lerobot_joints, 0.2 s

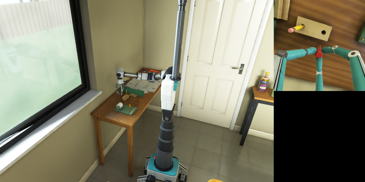R joints 51 41 -44 73 57 -97 -53, 645 -418 867, 0 0 -100, 32 95 0, 13, tips 0 -14 200, 11 6 200, -11 6 200. Torso joints 423. Base. Camera -206 1388 2009, 30 -82 -48, -94 -34 0
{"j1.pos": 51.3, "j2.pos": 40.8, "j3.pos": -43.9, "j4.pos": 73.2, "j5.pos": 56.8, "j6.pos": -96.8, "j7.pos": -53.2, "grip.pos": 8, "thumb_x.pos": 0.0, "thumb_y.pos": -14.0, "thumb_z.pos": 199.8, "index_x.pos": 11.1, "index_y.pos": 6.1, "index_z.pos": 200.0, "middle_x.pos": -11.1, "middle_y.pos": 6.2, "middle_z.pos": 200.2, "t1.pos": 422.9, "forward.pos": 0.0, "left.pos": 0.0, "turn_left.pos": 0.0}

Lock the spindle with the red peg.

{"j1.pos": 52.4, "j2.pos": 40.6, "j3.pos": -44.5, "j4.pos": 77.0, "j5.pos": 57.8, "j6.pos": -99.5, "j7.pos": -56.0, "grip.pos": 0, "thumb_x.pos": 0.0, "thumb_y.pos": -7.4, "thumb_z.pos": 197.9, "index_x.pos": 0.5, "index_y.pos": 1.0, "index_z.pos": 196.2, "middle_x.pos": -1.0, "middle_y.pos": 0.6, "middle_z.pos": 196.4, "t1.pos": 422.9, "forward.pos": 0.0, "left.pos": -0.2, "turn_left.pos": 0.0}
